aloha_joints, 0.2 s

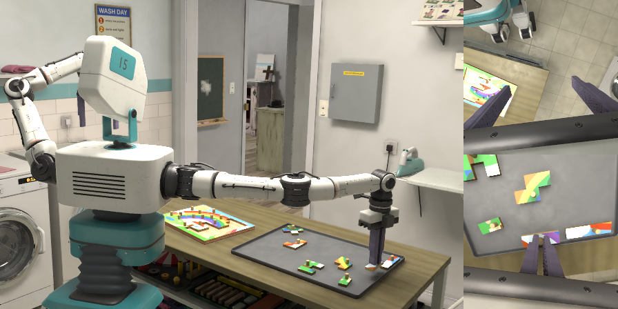R joints 77 95 -77 46 -89 91 -96, 225 -791 57, 0 0 -100, 73 -68 0, 9. L joints 157 39 -116 86 139 -113 46, 356 236 406, 0 0 -100, 0 100 0, 128. Torso joints 321. Base. Camera -1274 -708 697, 95 25 -21, 26 -97 2
[2.741, 0.673, -2.033, 1.508, 2.427, -1.966, 0.796, 1.00, 1.349, 1.661, -1.349, 0.800, -1.554, 1.584, -1.678, 0.07, 0.321, 0.000, 0.000, 0.000]

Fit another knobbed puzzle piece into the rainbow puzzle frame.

[2.741, 0.674, -2.036, 1.512, 2.428, -1.961, 0.797, 1.00, 1.482, 1.736, -1.384, 1.054, -1.604, 1.663, -1.398, 0.00, 0.322, 0.000, 0.000, 0.000]
